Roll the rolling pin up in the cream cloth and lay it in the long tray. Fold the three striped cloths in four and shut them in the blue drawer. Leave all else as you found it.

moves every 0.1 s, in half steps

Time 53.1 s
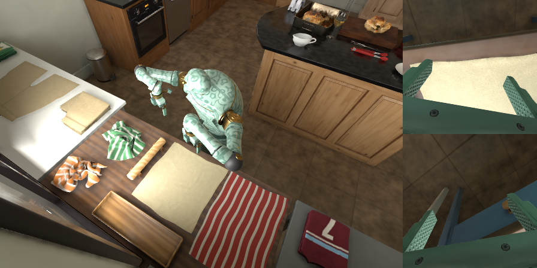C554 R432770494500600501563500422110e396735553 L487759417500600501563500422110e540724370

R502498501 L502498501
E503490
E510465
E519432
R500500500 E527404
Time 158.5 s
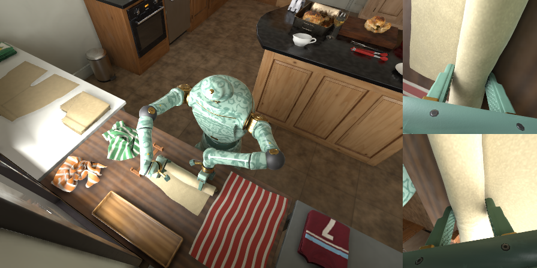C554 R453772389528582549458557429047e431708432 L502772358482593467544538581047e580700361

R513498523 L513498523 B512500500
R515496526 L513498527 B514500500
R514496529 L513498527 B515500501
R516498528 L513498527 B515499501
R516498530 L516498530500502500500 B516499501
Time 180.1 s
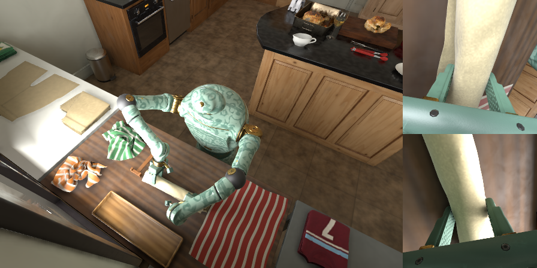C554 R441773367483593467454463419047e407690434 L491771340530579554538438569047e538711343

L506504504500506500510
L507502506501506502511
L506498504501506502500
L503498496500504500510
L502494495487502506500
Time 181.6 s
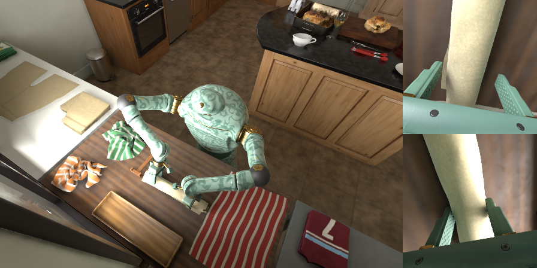C554 R441773367483593467454463419047e407690434 L491769339502600503551496586082e561698341

L501504502469500519500
L499504503469500519500
L498504501471500518494
L499504498471500518500
L498504496473500517494
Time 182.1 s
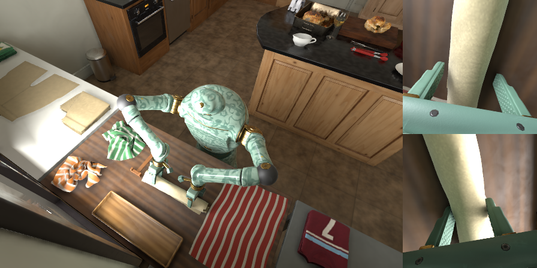C554 R441773367483593468454463419047e407690434 L491771338486596475548529583076e568696342

L496504497483500510500
L496506497495500503490
L499508498
L500506500500500500484
L502502504
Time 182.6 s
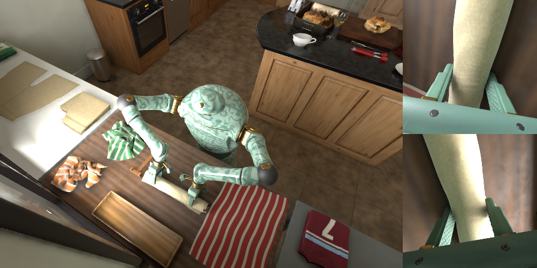C554 R441773367483593468454463419047e407690434 L490773337481593468547537580048e568697341

L503502505
L502504504500502500500
L502502504500502500494
hold
R500498500 L502502504501502497490
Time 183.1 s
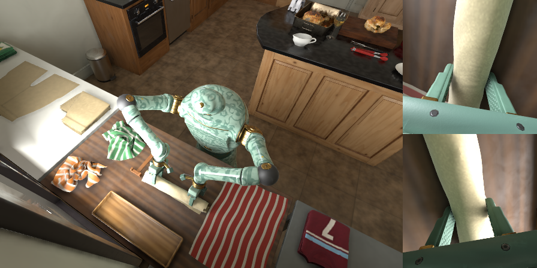C554 R441773367482593467454463419047e407690434 L491773338481593468546538580048e568697341

hold
hold
hold
R500486500 L502490504
R500472500 L501476502
R499458498498502501500e501488511 L500460500500502500500
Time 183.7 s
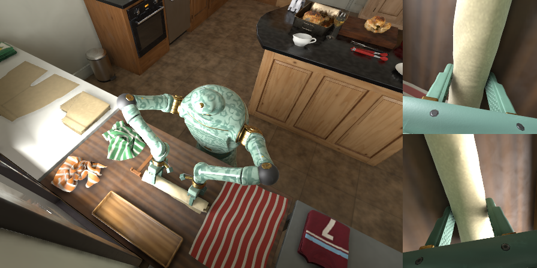C554 R441770366483593468454464419047e407689435 L490771338481593468546537580048e569696342

R497452495497502504500e498492510 L498452496
R491450486e498492510 L493452490497500499500
R488454479496502502500 L489458481496500500500
R483460473495502503500 L485462474
R482466471495502503500 L484466470498502501500
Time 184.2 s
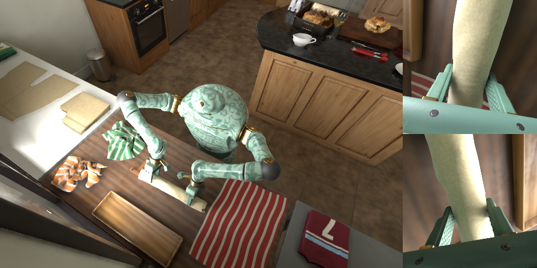C554 R438759362481592466455461420047e407687436 L488759334480592466546539580048e569691344

R484474475 L486476476
R490484483 L491486485497500499500
R494490492 L497492493
hold
R500496500
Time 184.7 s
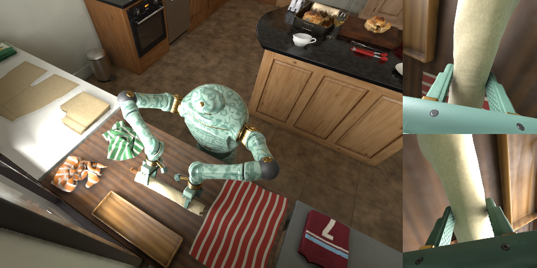C554 R436755358480592465455460420047e408686436 L485756329480591465545541579048e568690345

hold
hold
hold
B501499500
B501498500
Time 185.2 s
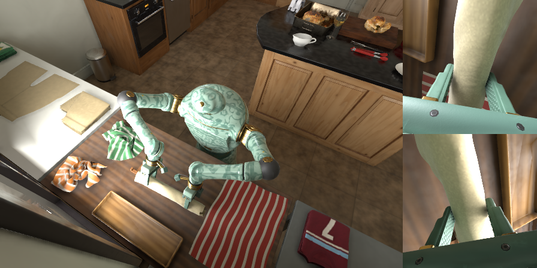C554 R436755358480592465455460420047e408686436 L485756329480591465545541579048e568690345

B502496500
L501498502 B503495500
B504494499
B505493499
B505492500
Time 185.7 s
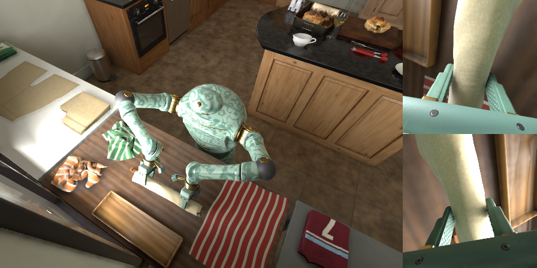C554 R433755358480592465455460420047e405686436 L482756329480591465545541579048e564690344

B505491500
B505491499
B505491499
B505492499
B505492500
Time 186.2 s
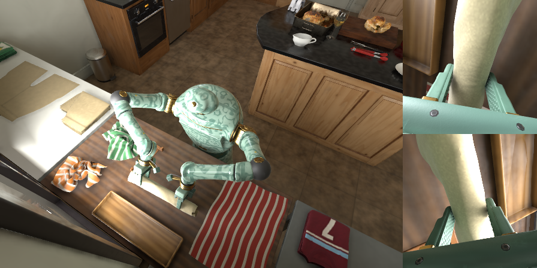C554 R426755358480592465455460420047e399686436 L476756329480591465546541579048e558690344

B504493500
B504494500
B503496499
B502497499
hold
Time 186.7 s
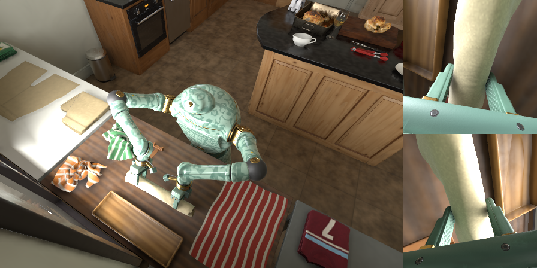C554 R423755358480592465454460420047e396686436 L472756329480591465546540579048e555690344

hold
hold
hold
hold
R501498502500500500500 L501498502500500500500
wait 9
R501498502 L501498502
hold
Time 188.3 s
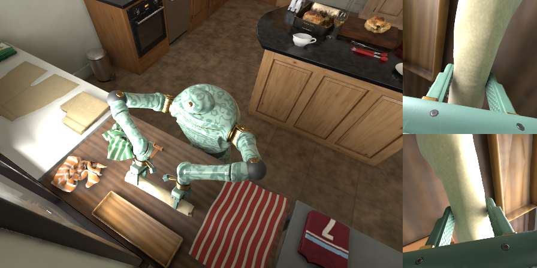C554 R423756358480592466455460420047e396687436 L472756329479591465546540579048e555690344

hold
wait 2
R493490494 L493490494
R485484487498500501500 L484484485498500501500
R477478480496500502500 L476478478496500502500
R472476474495500503500 L474474473
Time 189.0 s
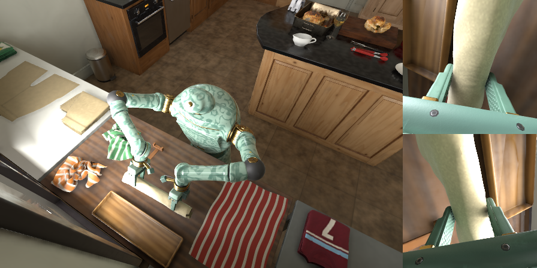C554 R420753355480591465455459421047e396687436 L469754326479591464545541579048e552690344

R470474470495500503500 L472472469496500502500
R469476468495500503500 L471476467495500503500
R470482465495500504500 L471482463
R471488463495500504500 L473488462496498500500
R473492462495500503500 L476494458496498500500
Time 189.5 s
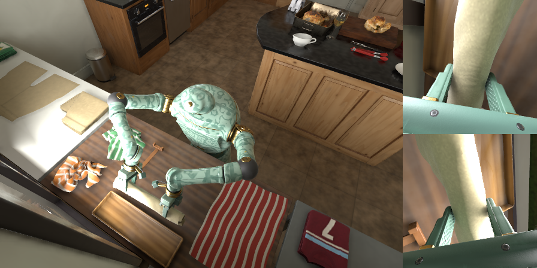C554 R412749346478590462455456422047e397688433 L461749317478590462544544578048e545690345

R474494459495500503500 L478496458495500503500
R476496458 L478498458
R476496458495500504500 L479498457496500502500
R474496459 L477498456496500500500
R474498459496500502500 L478498458496500500500
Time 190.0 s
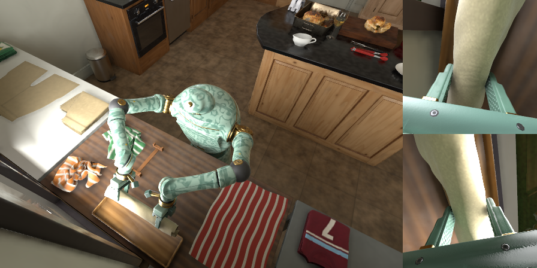C554 R405748334476588459456452424047e399692426 L454748305476588459544548576048e538694344

R476498458496500502500 L479500457496500500500
R476498458495500504500 L479500457496500502500
R474498459495500504500 L479500457496500502500
R474498459495500503500 L479500457496500500500
R474504459 L479506457496500500500
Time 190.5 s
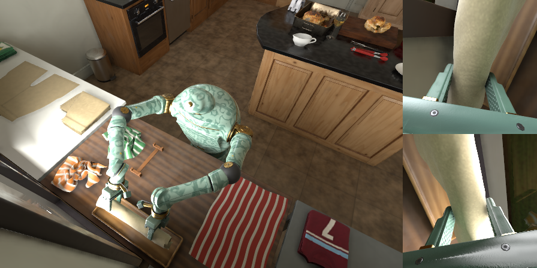C554 R399749322476587456457450425047e403697418 L447749293475587457543550575048e529700344

R476512463 L481514460
R481522469 L486526467499498498500
R483532479501500502500 L491536476501498497500
R491542491504500498500 L497542488503500496500
R498544501505502497500 L504544500505500496500
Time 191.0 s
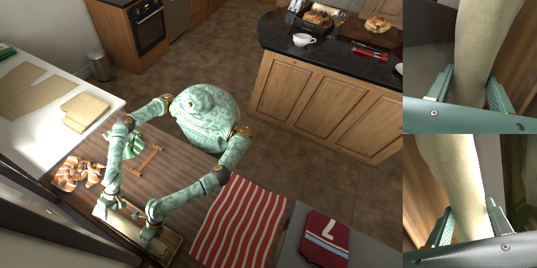C554 R394757315476587457457451424047e407706411 L443757286475587458543549576048e520709345

R507542514509502496500 L513542514508500494500
R513534527511500495500 L518538524512500492500
R517530536513500494500 L523532534514500491500
R519528540514500493500 L525528539513500490500
R516520534513500494500 L522520532512500492500
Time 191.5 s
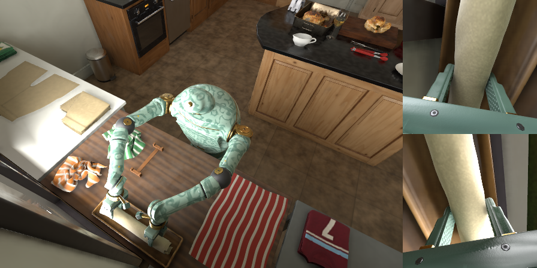C554 R398767321481592467454461420047e405708412 L447767292480592467546539580048e522711343

R511512523509500496500 L517512521508500494500
R504504513 L510504513505500496500
R502500508
hold
hold
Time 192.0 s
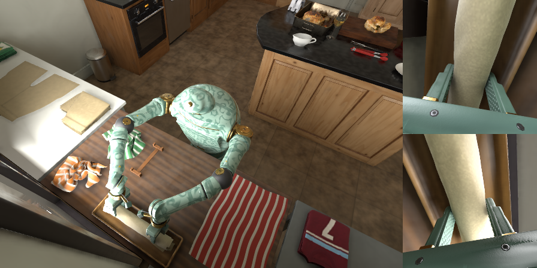C554 R399769324483594470454466418047e404708412 L448769295482594471547534582048e523711343

hold
R499498503500500500500 L504498500
L506500499501500497500
R499500503502500499500 L506502499
R499502503 L507502501503500496500
R500502504503502501500 L507504501
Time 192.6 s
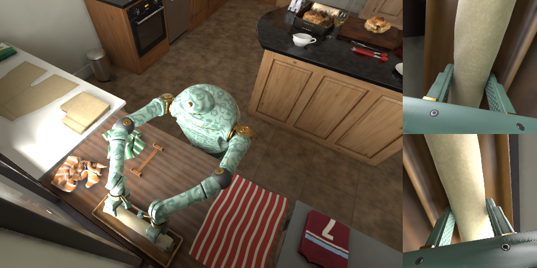C554 R399770324484594471453467418047e405709412 L448770295483595472547533582048e522712343

R498502505504502500500 L504504500503500496500
R497502504 L506504499
R497502504502500499500 L506502499503498496500
R497500504502500499500 L506502499
R497502504504500498500 L506506499502500495500
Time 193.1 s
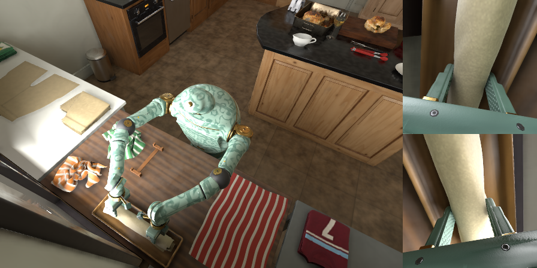C554 R399771324486595474453470417047e406710411 L448771295484595474547530583048e521713344

R501496502500500500500 L501498502500500500500
R499496503 L503496501500500500500
hold
hold
hold
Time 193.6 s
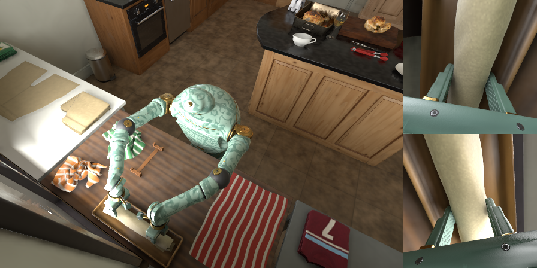C554 R399771324486595474452470417047e406710411 L448770295485596475547529583048e521713344

R499496503501500502500
R499498503501500502510 L504500500499500498510
R499498503503500501507 L506500499500500496506
R499498503502500499507 L504498500501500497504
R500500500 L500498500
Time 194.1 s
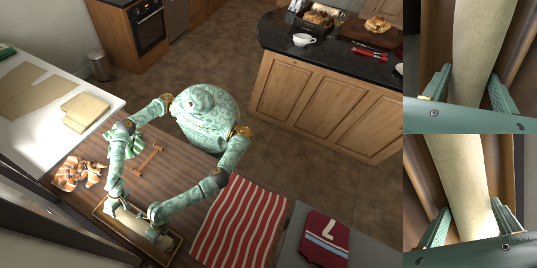C554 R399771324486596475452471417062e406710410 L449771295486596475548529583062e520713344

R499498498500500500506 L499498498500500500513
R501498497
R499496498 L499496498
R501490502 L501488502
R503478505 L503478505
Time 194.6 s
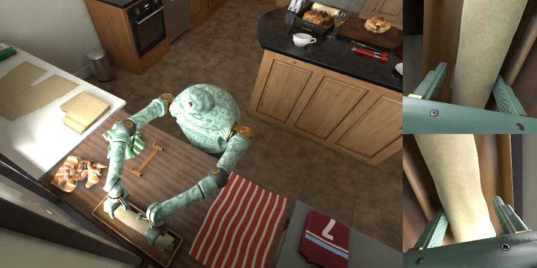C554 R399770323486596475452472417068e407710409 L449770294486596475548528583069e519713344

R505466511 L505466511
R508458512 L506458513
R510448517 L510448515
R515440522 L512440521
R522434536 L520434537
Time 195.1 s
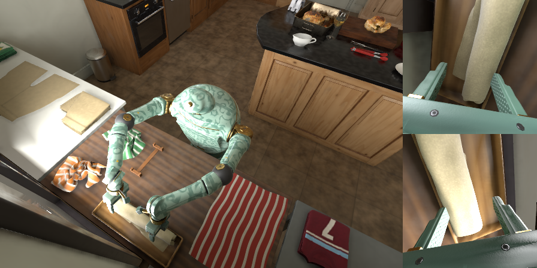C554 R401759327486596475452471417068e406703413 L450758298486596475548529583069e523705345

R528434549 L526434550
R522454541 L522452541
R509478520 L512478521
R502498504
hold
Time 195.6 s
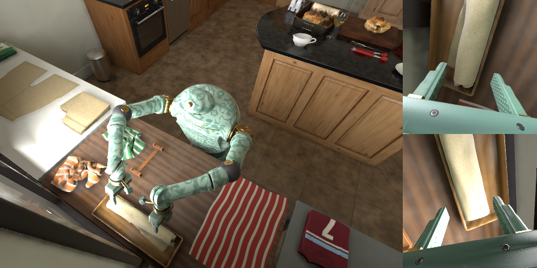C554 R405749334486596475452471417068e403695420 L455749305486596475548528583069e530697345

hold
hold
hold
L499498503
hold
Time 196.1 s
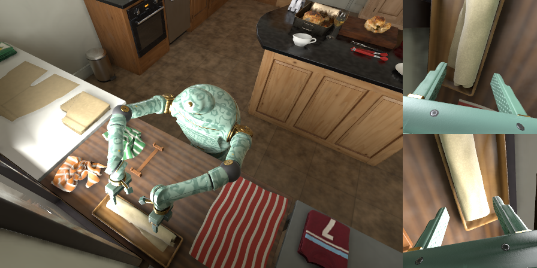C554 R405749334486596475452471417068e403695420 L454749305486596475548528583069e530697345

hold
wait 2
R501492502 L501490502498500501500
R502476504498500501500e504484505 L504476503e502484508
R503458505e510472506 L504458503e500470513
R504444505498500501500e516464506 L503446505498500501500e494462520
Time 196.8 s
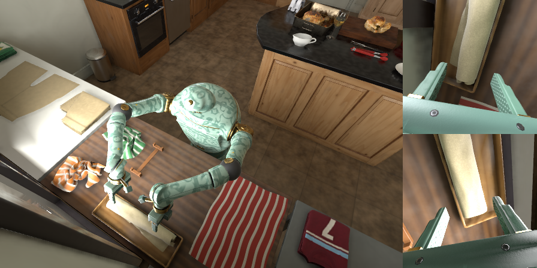C554 R405744334485596475452471417068e404692421 L455744305486596474548529583069e530693347

R504442503e521462503 L503442505e491460522
R501446502e521460503 L503446501e489460523
R500450500e521462503 L500452500e489464523
R501452502e522464500 L500454500e486466522
R501454502e522466500 L501454502e484466523
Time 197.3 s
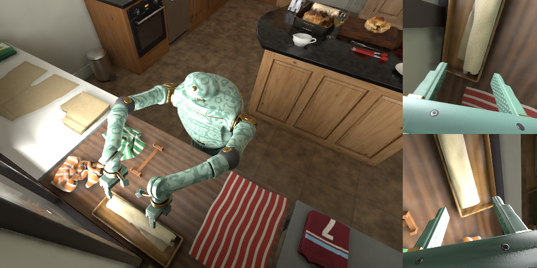C554 R405730335485596474452470417068e410681421 L455729306486596474548530583069e527683353

R500456500e524466500 L500456500e484466523
R500464500e521472499 L500464500e485474520
R500468500e521478497 L499468498500500500500e483478521
R499474498500500500500e521480497 L499474498502500499500e480482523
R500486500e517488494 L500486500e485490514
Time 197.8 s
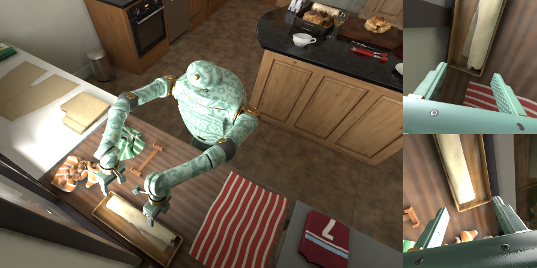C554 R405721334485596475452471417068e416674421 L455720305486596475548529583069e522676359

R500498500e506498495 L500498500
R497502499502500499500e503502496 Le498502501
hold
hold
hold
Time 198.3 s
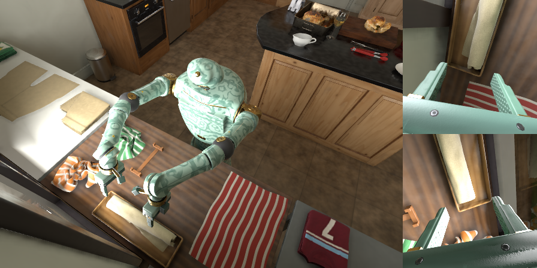C554 R405721334486596475452472417068e417674420 L454720305486596475548529583069e522676360

B500502500
B498506500
B496513500
B495520500
B493527499
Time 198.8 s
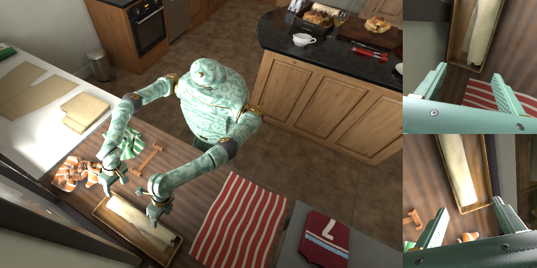C554 R410721333486596475452471417068e422674419 L459720304486596475548529583069e526676359

B491533499
R503498501 B490539499
B489545500
B487549500
B486553499
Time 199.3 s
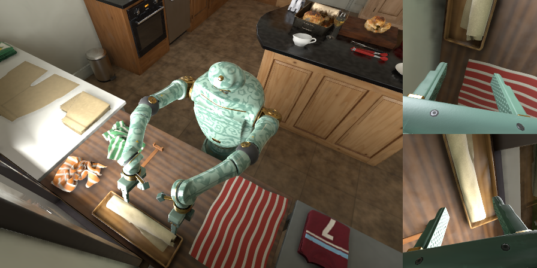C554 R431721327486596475452472417068e444674413 L481720298486596475548529583069e548676353

B485555499
B485558499
B484560499
B485560499
B484560499
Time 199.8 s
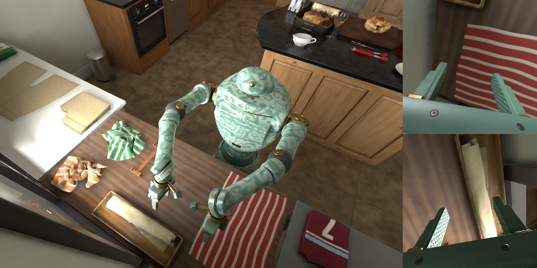C554 R462721319486596475452471417068e475674405 L511720290486596475548529583069e579676344

B485558499
B485558499
B486554499
B487551500
B488545500
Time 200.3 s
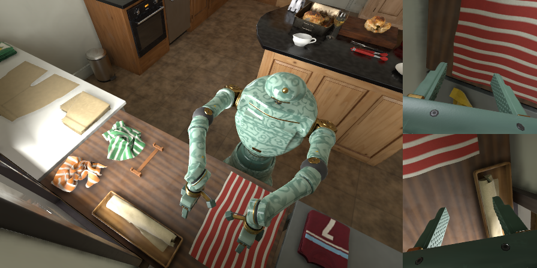C554 R491720311485596475452471417068e504674397 L541720282486596475549529583069e608676336

B489541499
B490536499
B492530500
B494523500
B496516500
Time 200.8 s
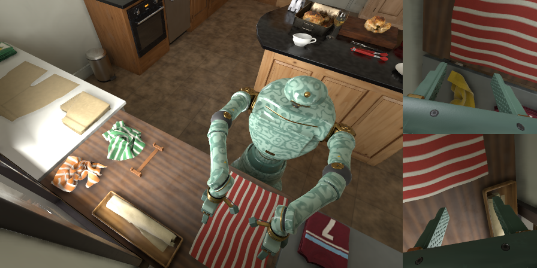C554 R509720307485596475452471417068e522674392 L559720277486596475549529583069e626676331

R496500502 B498510500
hold
hold
hold
hold
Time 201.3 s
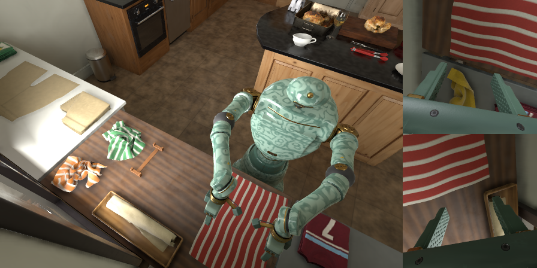C554 R511721306486596475452471417068e525674391 L560720276486596475549529582069e628676330

hold
hold
hold
hold
E496490
E489472
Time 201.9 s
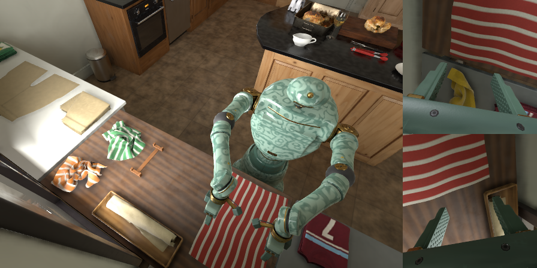C554 R511720306486596475452471417068e525674391 L560720276486596475549529582069e628676330

E484459
E486463
hold
hold
hold
